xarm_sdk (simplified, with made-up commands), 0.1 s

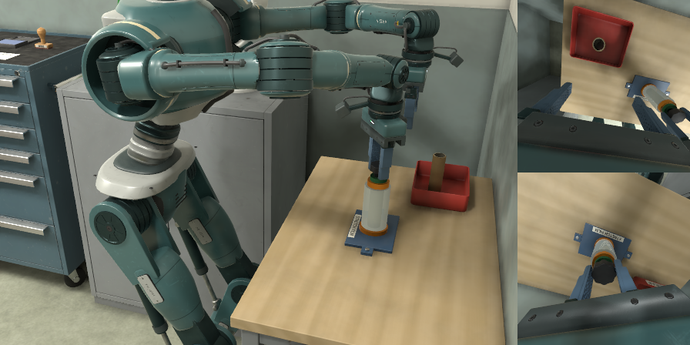R 487 -4 956, 0 0 -100, -54 84 0, 38. L 528 196 1010, 0 0 -100, 0 -100 0, 110. Base. Camera 587 -1078 1469, -29 85 -44, 95 32 0
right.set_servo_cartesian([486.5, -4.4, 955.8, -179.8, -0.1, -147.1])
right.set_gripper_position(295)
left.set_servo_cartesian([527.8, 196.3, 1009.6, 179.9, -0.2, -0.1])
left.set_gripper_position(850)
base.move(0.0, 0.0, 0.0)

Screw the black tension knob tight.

right.set_servo_cartesian([489.1, -2.7, 954.8, -180.3, 0.4, -178.5])
right.set_gripper_position(0)
left.set_servo_cartesian([528.8, 196.5, 1009.0, 179.9, -0.1, -0.1])
